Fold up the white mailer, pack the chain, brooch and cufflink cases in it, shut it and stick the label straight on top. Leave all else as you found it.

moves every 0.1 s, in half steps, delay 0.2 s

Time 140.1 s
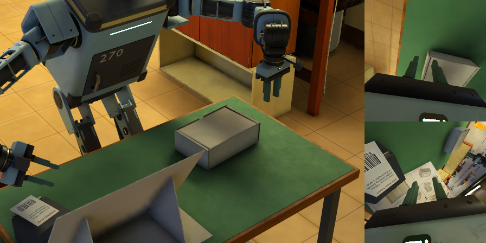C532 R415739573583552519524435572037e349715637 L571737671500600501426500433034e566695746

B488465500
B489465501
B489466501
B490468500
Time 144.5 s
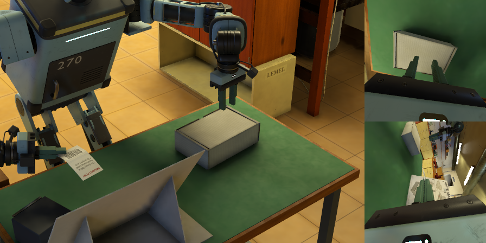C532 R423737600597512518512401502000e305718632 L537736659500600500427500432034e532695735

R584494572498504502500
R567496556498504504500
R545496537
R533498527500502502500
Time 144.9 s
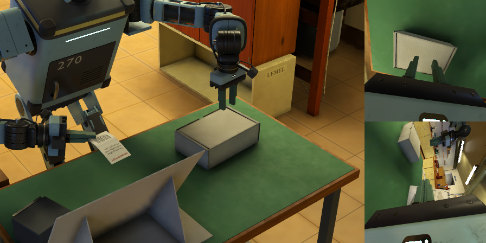C532 R441736617598515515515401502000e311722628 L537736659500600500427500432034e532695735

R529498525
R529496527
R529498527500502502500
R529498525
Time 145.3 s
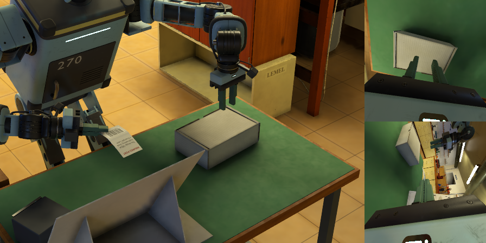C532 R448735623598516514516401502000e317719624 L537736659500600500427500432034e532695735

R525496523
R523498523
R523498521e539452477
R523500521500502502500e537464481
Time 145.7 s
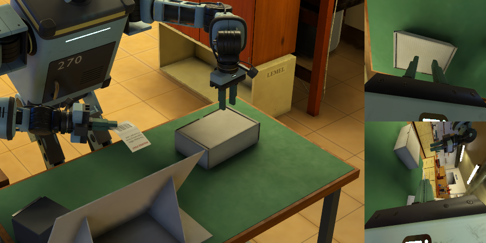C532 R454734629598516513516401502000e324710618 L537736659500600500427500432034e532695735

R521502521e536472485
R521500521500502502500e536476487
R523498521
R537498535
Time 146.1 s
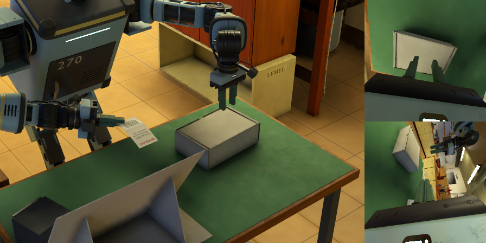C532 R458734633598517512517402502000e332702614 L537736659500600500427500432034e532695735

R564494558500502502500
R588492576500504504500
R596494585500506506500
R594494585500506506500e656456510
